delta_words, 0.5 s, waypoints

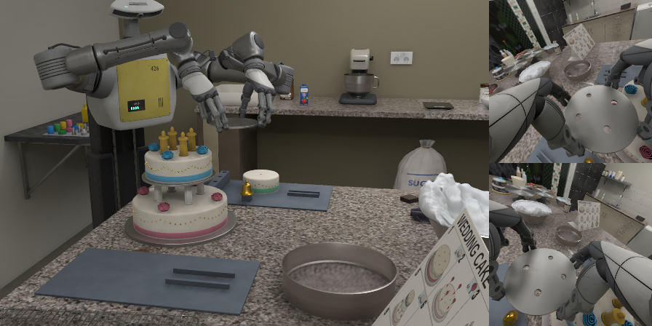R -81 272 1431, 25 96 12, 34 3 -94, 90, tips 10 -3 133, 24 108 135, 7 100 135, -11 45 64. L 15 272 1481, -24 96 -13, -59 -3 81, 88, tips 10 2 134, 24 -106 135, 7 -99 135, -11 -44 68. Base. Camera 547, 0 26 96, 100 1 0

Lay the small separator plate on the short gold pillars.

R left 64 up 39 near 36 cw 1 close 14t499502500i501496501m500501500r500499505 L left 66 up 39 near 40 cw 1 close 13t500494501i501505501m500498501r500499496
